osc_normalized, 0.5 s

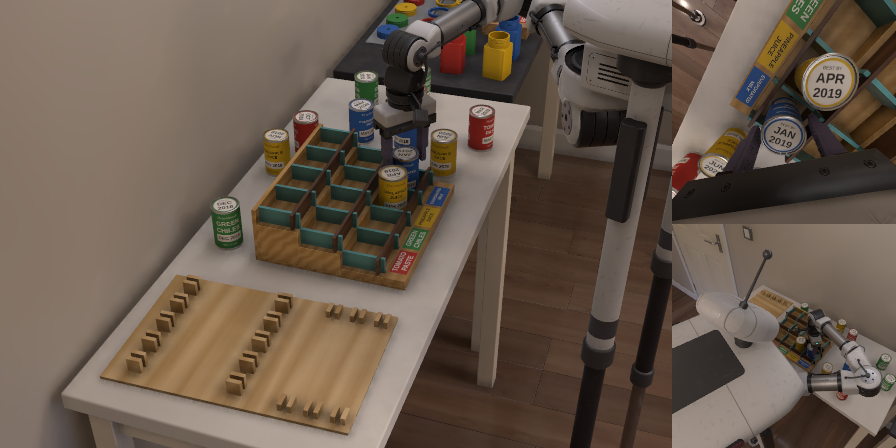R 563 116 95, 0 -1 -100, 40 92 -1, 64. Base. Camera -316 1442 1056, 51 -64 -57, -80 -60 -3

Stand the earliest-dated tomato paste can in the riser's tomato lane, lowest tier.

[0.084, -0.143, 0.289, 0.001, 0.000, 0.028, -0.17, 0.000, 0.000, 0.000]
